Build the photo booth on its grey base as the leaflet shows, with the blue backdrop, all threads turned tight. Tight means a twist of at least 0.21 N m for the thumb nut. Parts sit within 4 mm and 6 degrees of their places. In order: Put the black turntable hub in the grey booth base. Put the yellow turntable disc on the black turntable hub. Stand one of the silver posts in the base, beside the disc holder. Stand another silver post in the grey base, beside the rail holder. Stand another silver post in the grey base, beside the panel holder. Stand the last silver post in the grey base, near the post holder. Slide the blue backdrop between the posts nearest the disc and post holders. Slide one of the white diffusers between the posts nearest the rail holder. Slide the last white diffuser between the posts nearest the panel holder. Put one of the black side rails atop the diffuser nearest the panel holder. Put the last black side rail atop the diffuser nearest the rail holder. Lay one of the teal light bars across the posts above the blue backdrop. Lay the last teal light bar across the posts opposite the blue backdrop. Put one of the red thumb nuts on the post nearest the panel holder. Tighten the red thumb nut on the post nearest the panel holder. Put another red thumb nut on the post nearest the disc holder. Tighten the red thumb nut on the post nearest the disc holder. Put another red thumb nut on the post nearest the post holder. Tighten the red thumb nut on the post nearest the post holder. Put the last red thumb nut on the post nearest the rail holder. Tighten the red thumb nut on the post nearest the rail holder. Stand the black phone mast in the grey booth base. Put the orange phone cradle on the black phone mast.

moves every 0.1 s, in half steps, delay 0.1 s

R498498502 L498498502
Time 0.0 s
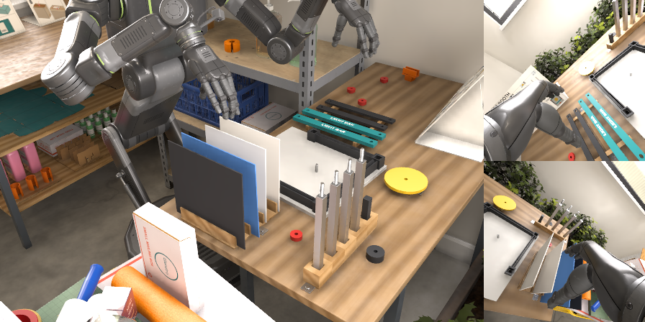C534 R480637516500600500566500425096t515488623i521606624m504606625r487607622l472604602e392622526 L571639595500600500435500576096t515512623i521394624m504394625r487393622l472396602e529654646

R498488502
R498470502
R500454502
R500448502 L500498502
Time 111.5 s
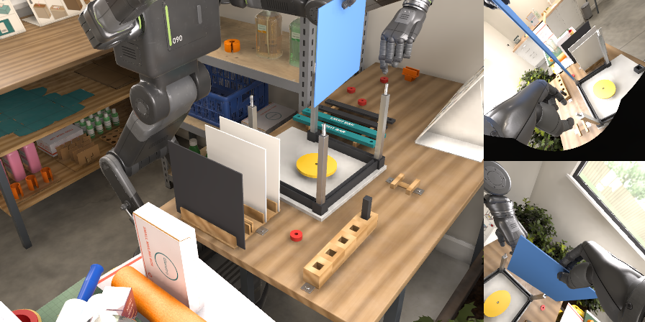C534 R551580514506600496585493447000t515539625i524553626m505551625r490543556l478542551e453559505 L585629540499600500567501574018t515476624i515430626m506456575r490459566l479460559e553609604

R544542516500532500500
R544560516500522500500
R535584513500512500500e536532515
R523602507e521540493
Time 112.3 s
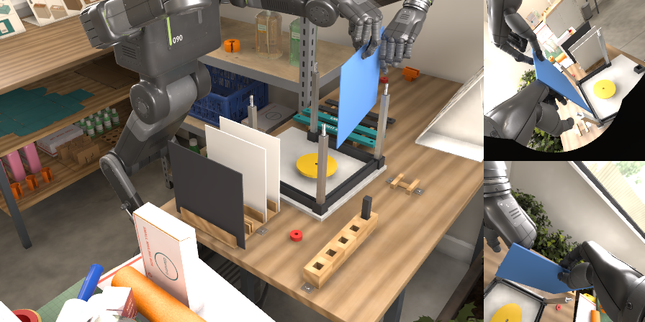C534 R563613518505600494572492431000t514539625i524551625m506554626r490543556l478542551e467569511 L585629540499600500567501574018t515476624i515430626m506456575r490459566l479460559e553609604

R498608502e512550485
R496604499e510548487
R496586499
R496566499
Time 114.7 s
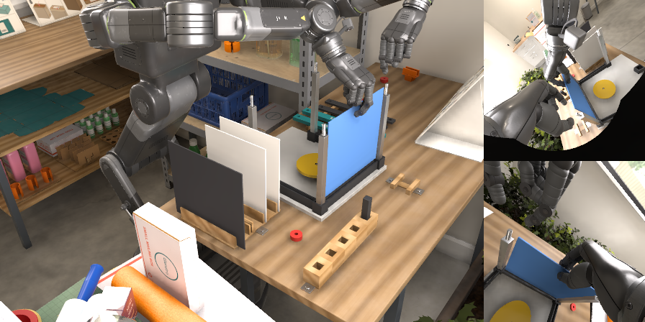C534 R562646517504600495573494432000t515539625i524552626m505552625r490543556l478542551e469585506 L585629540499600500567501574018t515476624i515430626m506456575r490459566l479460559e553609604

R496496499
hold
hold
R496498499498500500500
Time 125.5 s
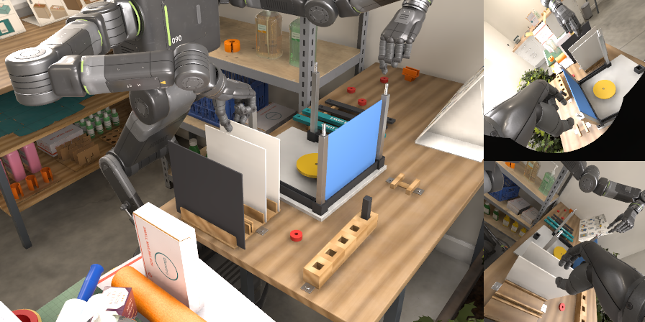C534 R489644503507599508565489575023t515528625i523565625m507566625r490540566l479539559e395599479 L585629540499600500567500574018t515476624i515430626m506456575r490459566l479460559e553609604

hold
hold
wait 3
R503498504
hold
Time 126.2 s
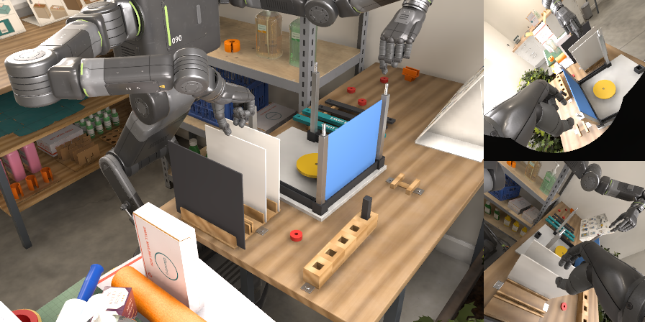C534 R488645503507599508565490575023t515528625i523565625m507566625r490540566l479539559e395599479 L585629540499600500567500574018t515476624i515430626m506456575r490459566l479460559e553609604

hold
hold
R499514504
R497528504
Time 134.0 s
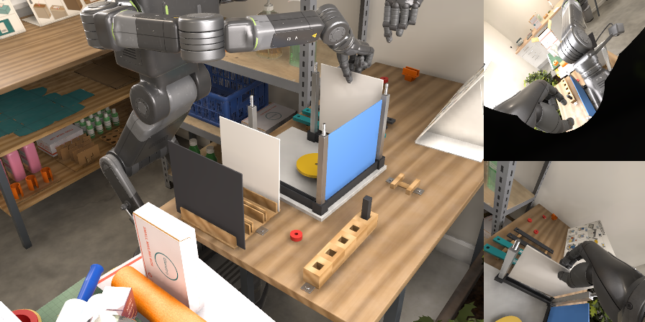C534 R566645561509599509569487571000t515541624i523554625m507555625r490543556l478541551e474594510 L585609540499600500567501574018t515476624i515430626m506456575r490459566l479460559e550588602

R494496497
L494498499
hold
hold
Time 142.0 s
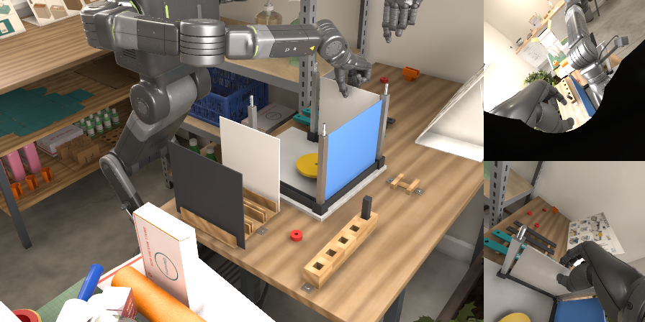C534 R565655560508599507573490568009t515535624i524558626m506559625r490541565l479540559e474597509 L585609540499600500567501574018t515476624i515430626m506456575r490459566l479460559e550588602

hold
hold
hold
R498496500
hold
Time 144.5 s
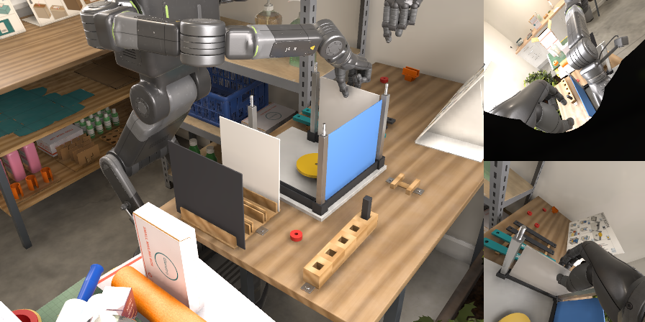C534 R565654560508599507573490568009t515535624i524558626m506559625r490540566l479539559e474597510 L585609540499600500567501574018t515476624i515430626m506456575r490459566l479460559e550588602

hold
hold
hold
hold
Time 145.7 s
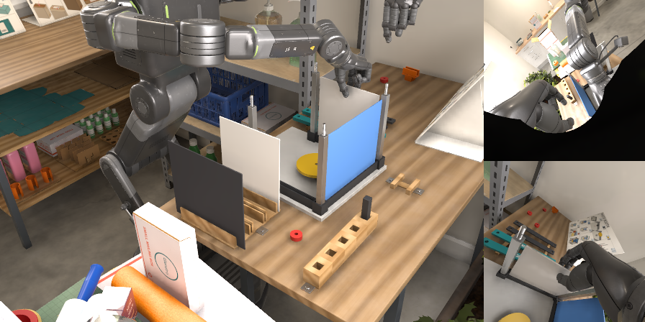C534 R565654560508599507573490568008t515536624i524558626m506559625r490540566l479539559e474597510 L585609540499600500567501574018t515476624i515430626m506456575r490459566l479460559e550588602

hold
hold
hold
hold
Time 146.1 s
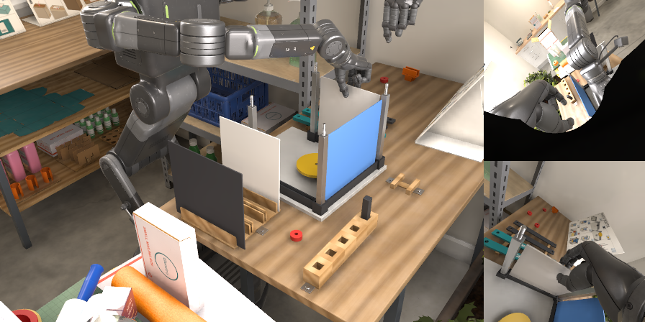C534 R565654560508599507573490568008t515536624i524558626m506559625r490540566l479539559e474597510 L585609540499600500567501574018t515476624i515430626m506456575r490459566l479460559e550588602

Rt500496500i500504500m500504500
R496496501t500492500i500507500m500507500
hold
hold
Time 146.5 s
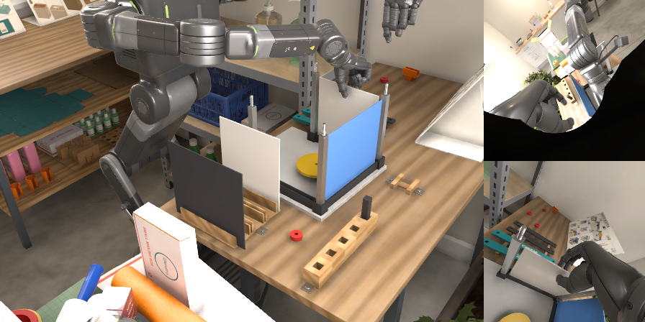C534 R565654560508599507573490568018t515530624i524563626m506564625r490540566l479539559e474597510 L585609540499600500567501574018t515476624i515430626m506456575r490459566l479460559e550588602

R496498499
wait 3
Rt500504500i500495500m500496500
Rt500505500i500494500m500495500
Ri500494500m500494500
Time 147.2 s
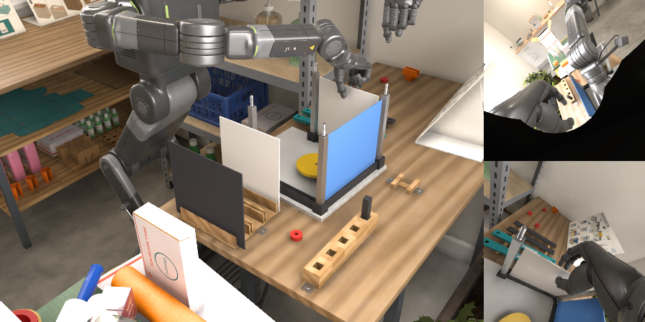C534 R565654560508599507573490568021t515529624i524564626m506565626r490540566l479539559e474597509 L585609540499600500567501574018t515476624i515430626m506456575r490459566l479460559e550588602

Rt500504501i500493500m500494500
Rt500503501i500494500m500494500
Rt500505500i499493500m500494500
Rt500507499i499495499m500494499
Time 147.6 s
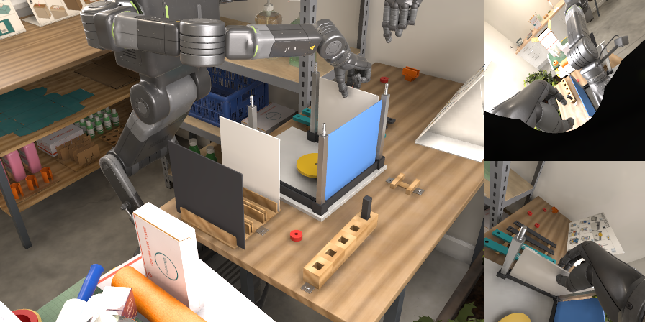C534 R565654560508599507573490568007t515534625i524556626m506557626r490540566l479539559e474597509 L585609540499600500567501574018t515476624i515430626m506456575r490459566l479460559e550588602

Rt500507499
Rt500502499i500497499m500499499
Rt500507497i499495498m500497498r500500499l500500499
Rt501511496i498492498m499494497r500500497l500500497
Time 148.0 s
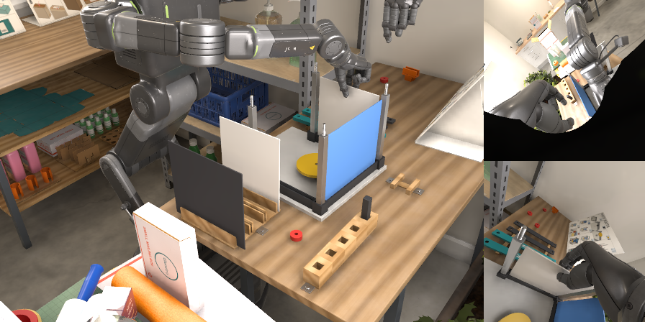C534 R565654560508599507573490568000t515537625i524552626m506553625r490540566l479539559e474597509 L585609540499600500567501574018t515476624i515430626m506456575r490459566l479460559e550588602

Rt501514495i498492497l501500497
Rr500500497
Rr500500497l501501498
Ri498495498r500500497l500500498
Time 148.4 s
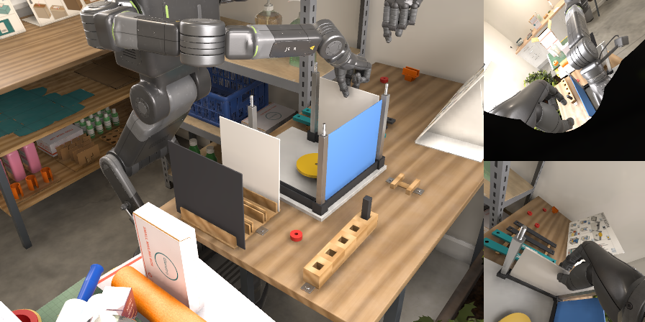C534 R565654560508599507573490568000t515537624i524549625m506551625r490540563l479539556e474597509 L585609540499600500567501574018t515476624i515430626m506456575r490459566l479460559e550588602

Rt502513495i499496498m500497498r500500497l500500498
R498498502t501510497i499497499m500498499r500500497l500500498
R500498502t501508498i500498500m500499500l500501498
R499498504502500500500t501507499r500501499
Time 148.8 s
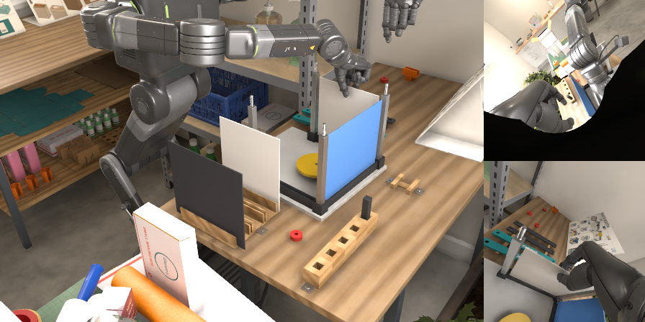C534 R565654560508599507573490568000t515536624i524549625m506551625r490540559l479540553e474597510 L585609540499600500567501574018t515476624i515430626m506456575r490459566l479460559e550588602

Rt501505499i500498500m500500499r499502500l500501500
Rm500499499r499502501l500500501
Rt501504499r500501502l500499502
R496498499t501503499i499498499m500499500r500500502l501499503
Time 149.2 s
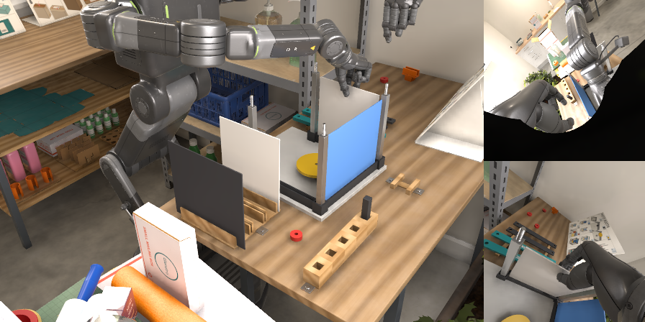C534 R565654560507599508573490568000t515537625i524551626m506553625r490542559l478541553e474597510 L585609540499600500567501574018t515476624i515430626m506456575r490459566l479460559e550588602

Rr500499502
Rr500499502
Rt500503499r500500501l500500501
Rt500501500i500501500r500501499l500500499
Rt501500500m500501500
Rt500499500i500503501m500502500
Rt500499500i501504501m500503500
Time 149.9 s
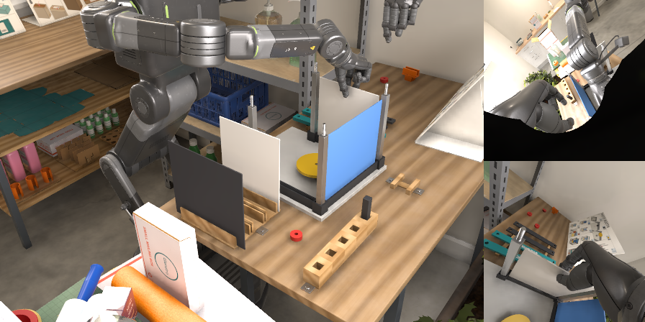C534 R565654560507599507573490568001t515534625i523549625m506552625r490542561l479540555e474597510 L585609540499600500567501574018t515476624i515430626m506456575r490459566l479460559e550588602

Rt500498499i501506501m500504500
Rt500497499i501509501m500504500
Rt500498500
Rt500501500i501509501m500502500r500499502l500500502
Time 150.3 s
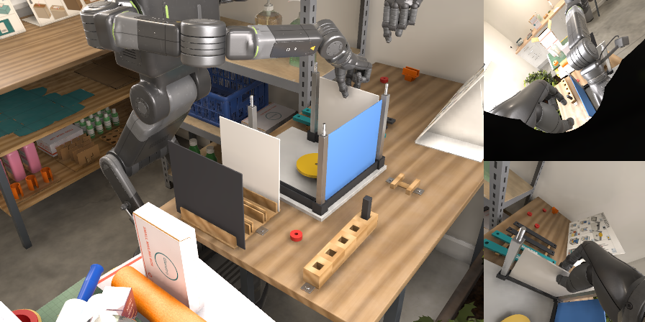C534 R565654560507599507573490568007t515532624i523551626m506556625r490542561l479540555e474597510 L585609540499600500567501574018t515476624i515430626m506456575r490459566l479460559e550588602

Rt500503500i500506499r500500502
Rt500504500r500500502l500500503
R494498497r500500502
R493498495r500500502
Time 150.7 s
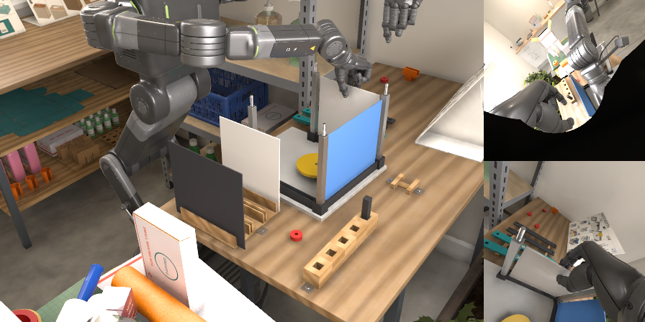C534 R565654560507599507573490568009t515534625i523557626m506558625r490541563l478540557e474597510 L585609540499600500567501574018t515476624i515430626m506456575r490459566l479460559e550588602

Rr500500502l500500501
hold
Ri500499500r500499501
Rr500499501l501499501
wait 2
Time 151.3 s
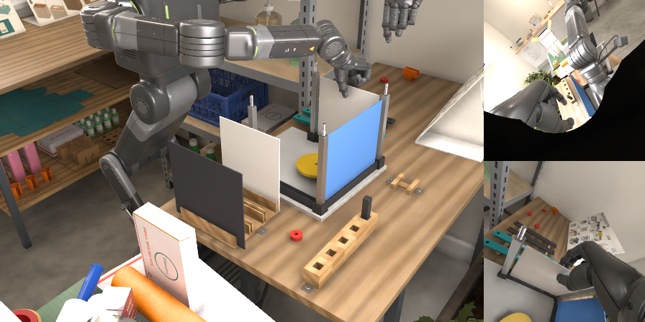C534 R565655560507599507573490568008t515535625i523558625m506558625r490540566l479539560e474597509 L585609540499600500567501574018t515476624i515430626m506456575r490459566l479460559e550588602

hold
hold
hold
R498496500498500500500t500497500i500504500m500504500
Rt500493500i500508500m500508500
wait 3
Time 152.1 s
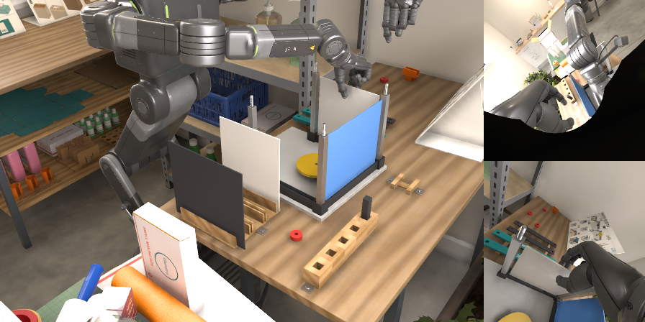C534 R565654560507600507573490568020t515530625i523565625m506565625r490540566l479539560e474597510 L585609540499600500567501574018t515476624i515430626m506456575r490459566l479460559e550588602

hold
hold
R498472502
R496446499
R492428497
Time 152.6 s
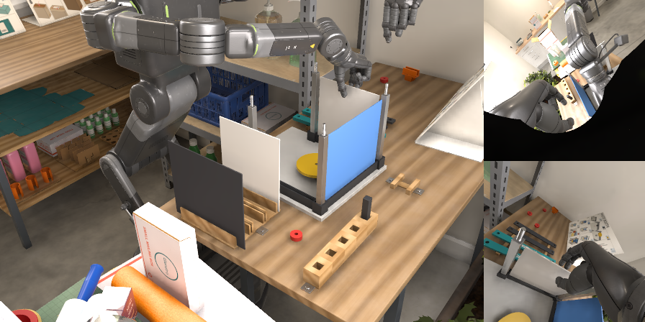C534 R565651560507600507573490568023t515528625i523566625m506566625r490540566l479539560e474596510 L585609540499600500567501574018t515476624i515430626m506456575r490459566l479460559e550588602

R481432491i500499500m500499500e485458490
R457446472500498500500
R432468453500496500500
R411488438500496500500
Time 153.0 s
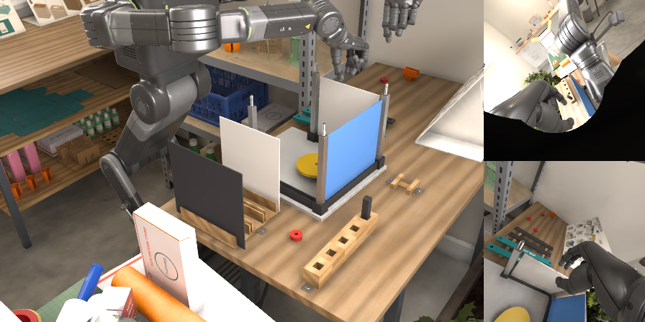C534 R560640557507600506572490568022t515528625i523565625m506565625r490540566l479539560e470588507 L585609540499600500567501574018t515476624i515430626m506456575r490459566l479460559e550588602

R400496432500496500500e413494426
R396498430500496500500e410498432
R398498432500494500500e407502439
R400498434e404512445
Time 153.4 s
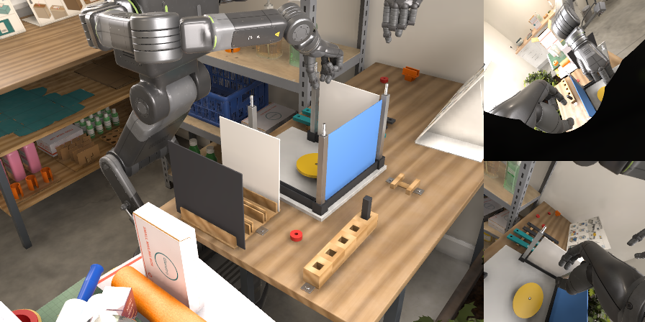C534 R541639543508599506570490570022t515528625i523565625m506565625r490540566l479539560e453587492 L585609540499600500567501574018t515476624i515430626m506456575r490459566l479460559e550588602

R400500434500494502500e403512453
R400500432e399516458
R400502432502494502500e398518466
R400500432e397516474
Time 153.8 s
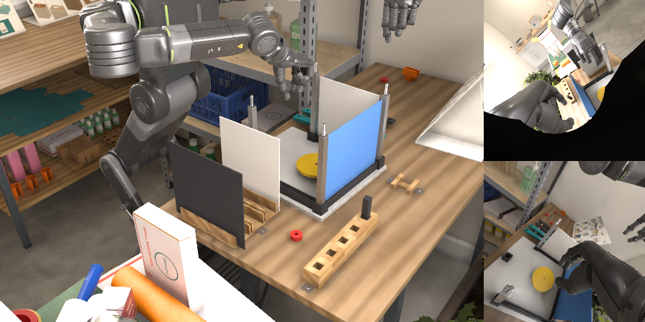C534 R521639530508599507568490573022t515528625i523565625m506565625r490540566l479539560e433588482 L585609540499600500567501574018t515476624i515430626m506456575r490459566l479460559e550588602

R402500434500494502500
R407502437
R419508445500494502500
R444522462
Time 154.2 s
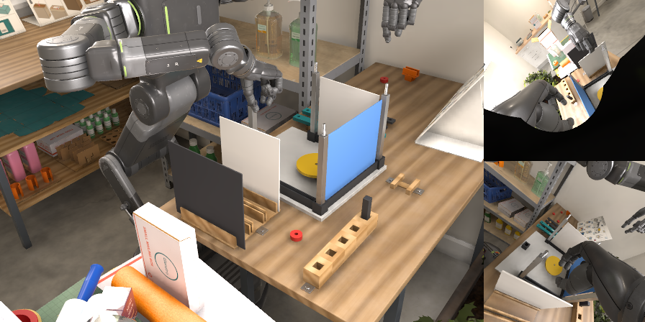C534 R503640517507599507566490575022t515528625i523565625m506565625r490540566l479539560e412592478 L584609540499600500567501574018t515476624i515430626m506456575r490459566l479460559e550588602

R470530480
R491524495
hold
hold
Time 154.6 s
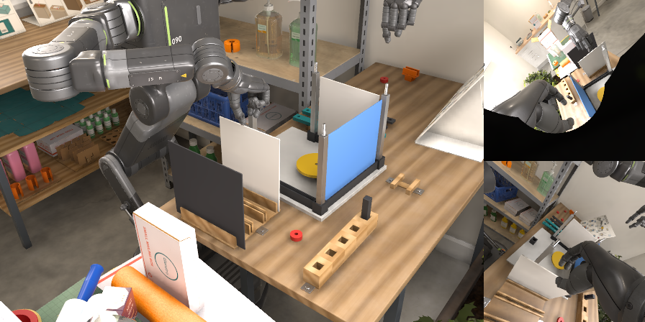C534 R497645513507599508565490576022t515528625i523565625m506565625r490540566l479539560e404596478 L584609540499600500567500574018t515476624i515430626m506456575r490459566l479460559e550588602

hold
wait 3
R501498504
hold
R501498504
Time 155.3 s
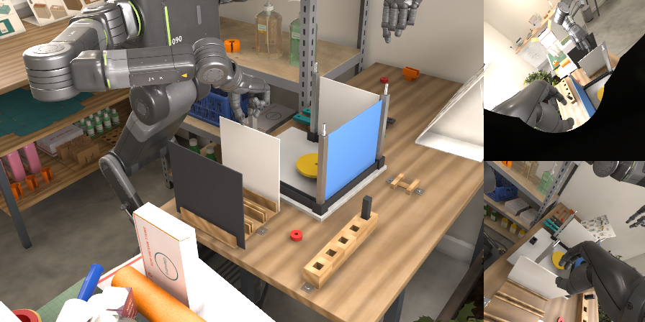C534 R497645513506600507565490576022t515528625i523565625m506565625r490540566l479539560e405596478 L585609540499600500567500574018t515476624i515430626m506456575r490459566l479460559e550588602

Re502494500
hold
hold
R499516504
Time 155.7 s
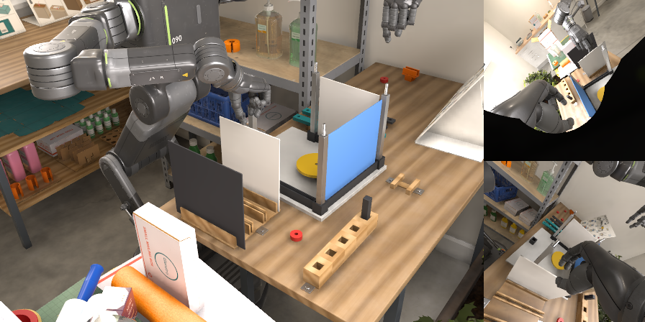C534 R498644513507600507565490576022t515528625i523565625m506565625r490540566l479539560e405595478 L584609540499600500567500574018t515476624i515430626m506456575r490459566l479460559e550588602

R498530502
R498540502
R498538502500500498500t500504500i500497500m500498500
R498536502t500506500i500495500m500496500
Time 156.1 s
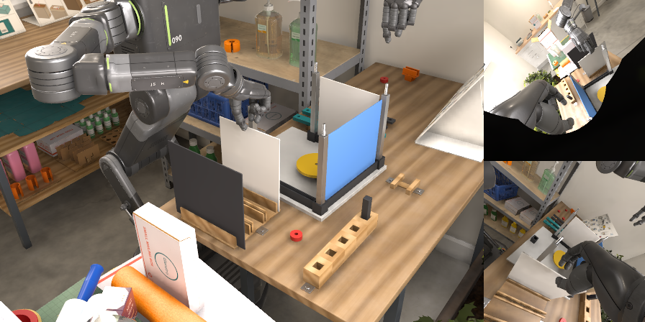C534 R497650513506600508565490576022t515528625i523565625m506565625r490540566l479539560e405598478 L585609540499600500567501574018t515476624i515430626m506456575r490459566l479460559e550588602

R497534504t500506500i500495500m500496500
R500520502t500506500i500495500m500496500
Rt500506500i500495500m500496500
R500498502t500506500i500494500m500496501
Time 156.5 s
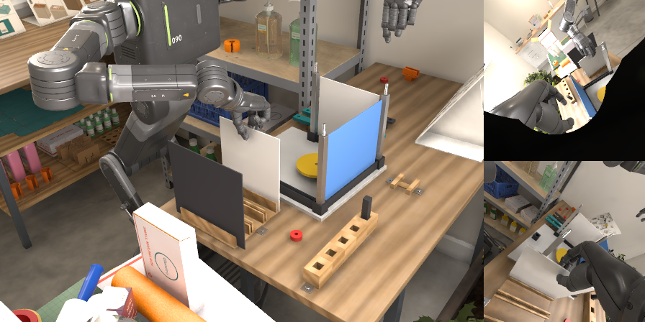C534 R497656514507599508565489576010t515535625i523559626m506561625r490540566l479539560e405601478 L584609540499600500567500574018t515476624i515430626m506456575r490459566l479460559e550588602

Rt500506500i500494500m500496501
Rt500505500i500494500m500495500
Rt500502499i500499499m500494499
Rt500505498i499496498m500498499
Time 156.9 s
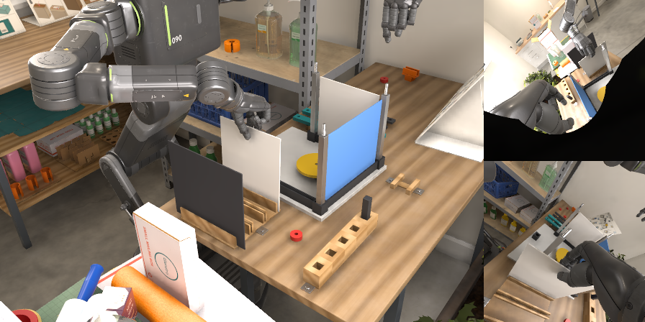C534 R497656513507599508565489576001t515540625i524555627m506556626r490540566l479539560e405601478 L585609540499600500567501574018t515476624i515430626m506456575r490459566l479460559e550588602

Rt501511496i499494498m500497498r500500498l500501498
Rt502516494i498492497m500496497r500500497l501500497
Rm500495497r500500497l501500497
Ri498492497r500500497l501500497
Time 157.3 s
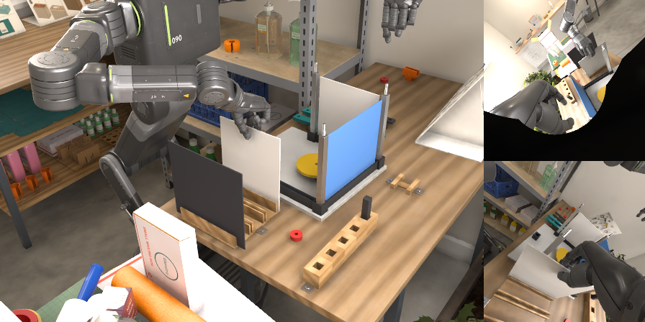C534 R497656513507599508565489576000t515540625i524554626m506554625r490540564l479539558e405601478 L585609540499600500567500574018t515476624i515430626m506456575r490459566l479460559e550588602

Rr500500497
Rr500500497l500500498
R500484502r500500497l500500498e500488500
R500458502e502476500
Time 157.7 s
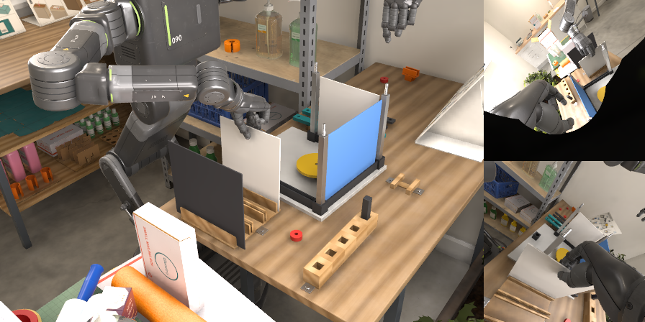C534 R497656513507599508565489576000t515541624i524554626m507555625r490540561l479539555e405601478 L585609540499600500567500574018t515476624i515430626m506456575r490459566l479460559e550588602

R500436502i498491496r500501497l500501498
R500426502
R512430487
R533446466502502500500i498493497r499501499l500501499
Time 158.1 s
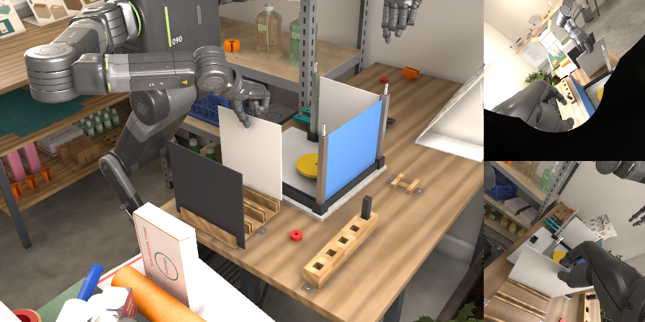C534 R497647513507599508565489576000t515541624i524553626m507555625r490541557l479540552e404596478 L585609540499600500567501574018t515476624i515430626m506456575r490459566l479460559e550588602

R560472460502506500500
R584492473502508498500e574496502
R586504503500508498500m499494497r500502499l500501499e578494506
R574506536500506498500e570496507
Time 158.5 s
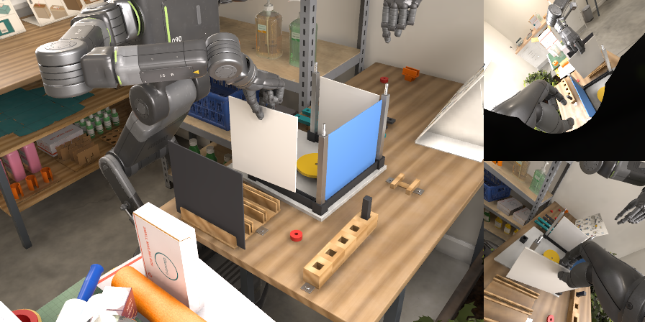C534 R508640507508599509567488573000t515541624i524553625m507555625r490541557l478541551e413595478 L584609540499600500567500574018t515476624i515430626m506456575r490459566l479460559e550588602

R550514547e549500509
R529520536498502498500
R510522517
R501512506
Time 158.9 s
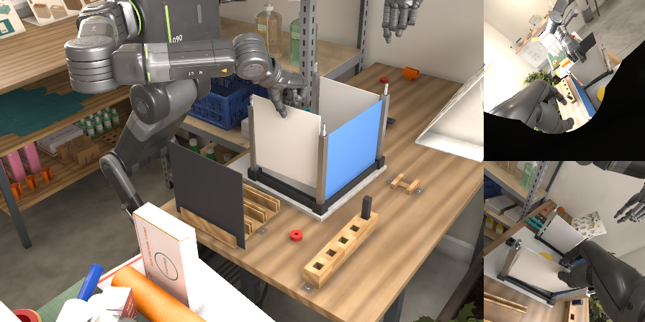C534 R519643513508599509569488572000t515541624i524553625m506555625r490543556l478542551e424594479 L585609540499600500567501574018t515476624i515430626m506456575r490459566l479460559e550589602

hold
hold
hold
R498502502498508500500
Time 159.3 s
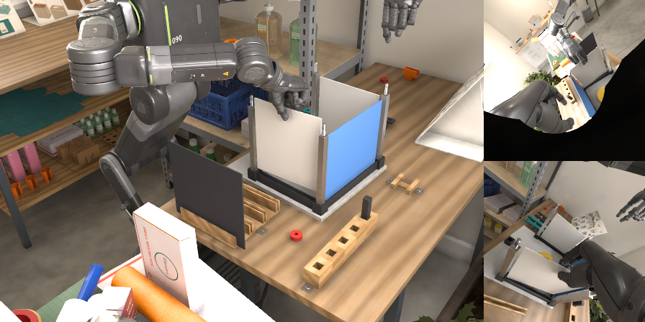C534 R520645513509599508569488571000t515541624i524553625m506555625r490543556l478542551e425595479 L585609540499600500567501574018t515476624i515430626m506456575r490459566l479460559e550588602

R496506501496516499500t503514495
R496506501496518501500
R496504501498514500500
R498500502498508500500
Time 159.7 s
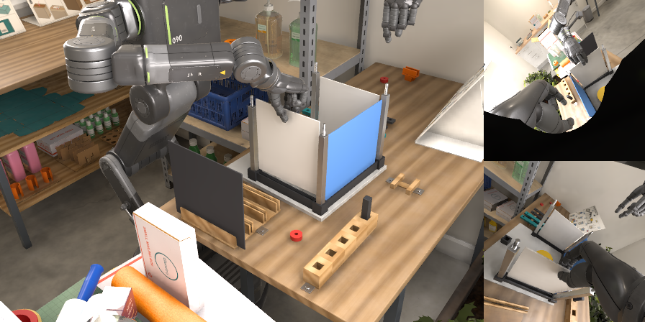C534 R520646513509599506574489566000t515541624i524553625m506555625r490543556l478542551e423593479 L585609540499600500567501574018t515476624i515430626m506456575r490459566l479460559e550588602

hold
hold
R500498502
hold
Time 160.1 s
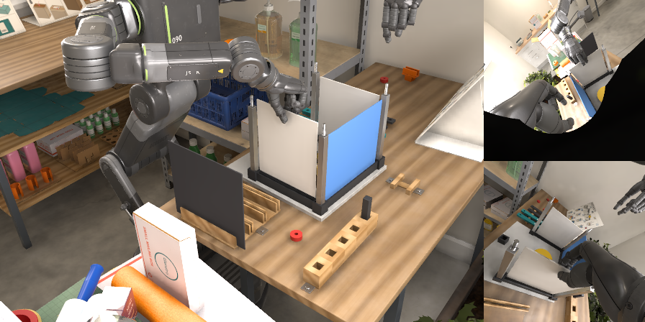C534 R519646513510599505577490563000t515541624i524553625m506555625r490543556l478542551e422593479 L585609540499600500567501574018t515476624i515430626m506456575r490459566l479460559e550588602

hold
hold
R498498502
R498500502500500502500
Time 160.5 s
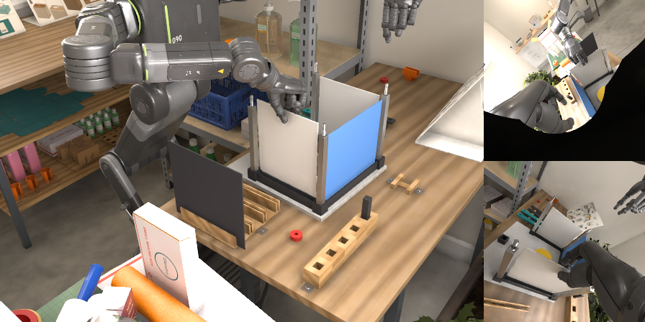C534 R520646513510599505577490563000t515541624i524553625m506555625r490543556l478542551e422593479 L585609540499600500567501574018t515476624i515430626m506456575r490459566l479460559e550588602

R498504502
R498508502500498502500
R498510502
R500510502
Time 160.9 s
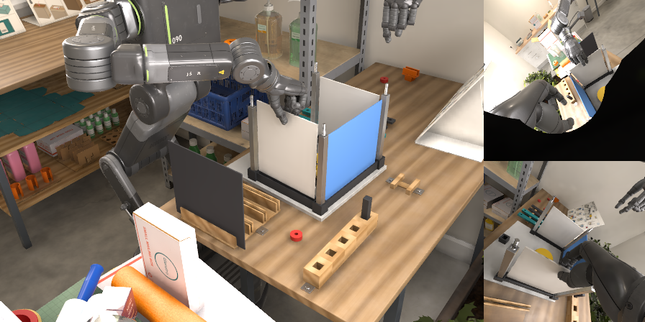C534 R519647513508600505577491564000t515541624i524553625m506555625r490543556l478542551e423593479 L585609540499600500567501574018t515476624i515430626m506456575r490459566l479460559e550588602

R500510502
R498510502
R498510502
R498510502t504514495i497492497
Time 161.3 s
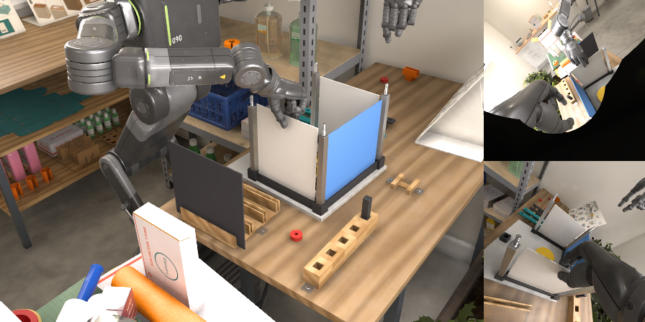C534 R519650513508600505576491564000t515541624i524553625m506555625r490543556l478542551e423595479 L585609540499600500567501574018t515476624i515430626m506456575r490459566l479460559e550588602

R500510502
R500510502
R500510502
R498510502
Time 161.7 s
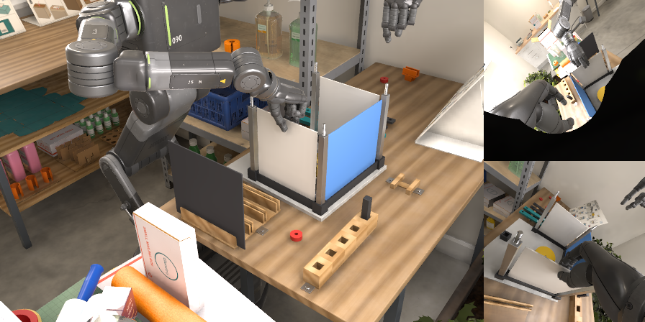C534 R519652513508600505576491564000t515541624i523553626m506555625r490543556l478542551e423596479 L585609540499600500567501574018t515476624i515430626m506456575r490459566l479460559e550588602

R498510502e502498500
R498510502
R499506504
R498506502
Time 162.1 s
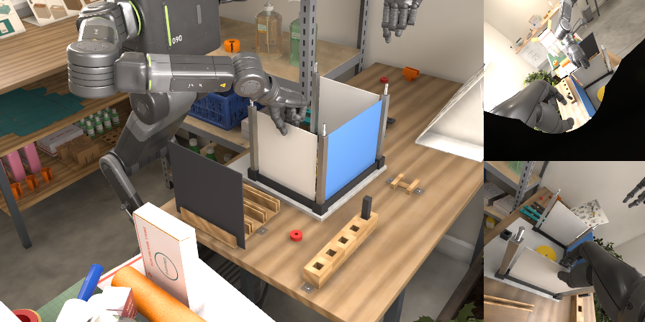C534 R519655513508600505576490564000t515541624i523553625m506555625r490543556l478542551e424596479 L585609540499600500567501574018t515476624i515430626m506456575r490459566l479460559e550588602

R498498502
hold
hold
hold
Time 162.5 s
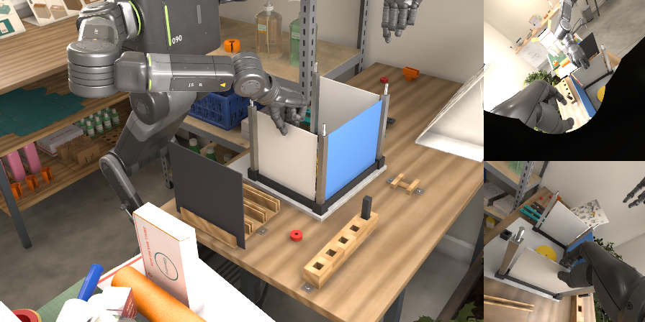C534 R519655513508600505576491564000t515541624i523553625m506555625r490543556l478542551e424596479 L585609540499600500567501574018t515476624i515430626m506456575r490459566l479460559e550588602

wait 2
Rt504513496i499493498m499495498
Rt503510497i499494498m500496499
Rt503508498i499495499m500497499l500500501
Rt503506498i499496498m500498499r500499501l501499502
Rt502506498r500499503
Rt502505498r500499503l501499503
